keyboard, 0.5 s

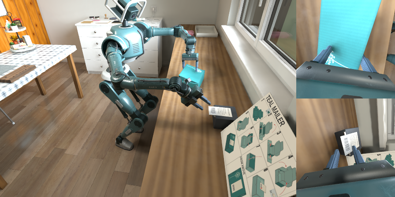R 278 583 791, 77 63 0, 63 -76 -15, 40. L 293 602 1269, 4 97 -23, -89 14 43, 84. Base. Camera 694, -2 56 83, 100 4 0

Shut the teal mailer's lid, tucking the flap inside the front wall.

R> d1 f1 L> a6 r1 w2 i1 j2 z26
